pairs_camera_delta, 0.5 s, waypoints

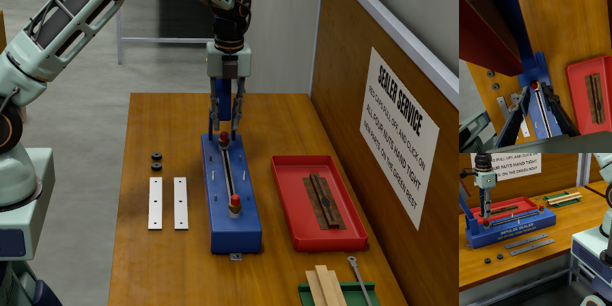R -8 -76 1557, -4 85 52, 100 -1 9, 29. Base. Camera 806, 4 -88 -47

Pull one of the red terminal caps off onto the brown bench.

position x=-4 y=+4 z=+5 rotation rx=+0.2 ry=-0.1 rz=+0.3
